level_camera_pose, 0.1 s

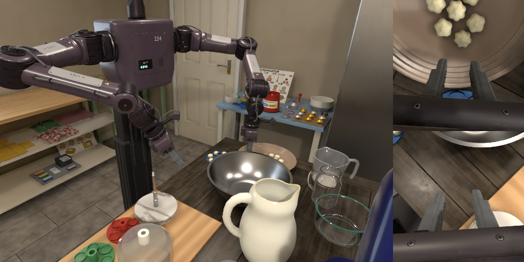R -63 464 755, 51 85 13, 25 0 -97, 35. L 237 564 988, -1 100 0, -18 0 -98, 30. Base. Camera 618, 0 43 90, 100 0 0
R484616439551585513525500403035 L559641497499600500482500402030 B500500500

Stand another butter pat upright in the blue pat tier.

L564641495500600500495500400030
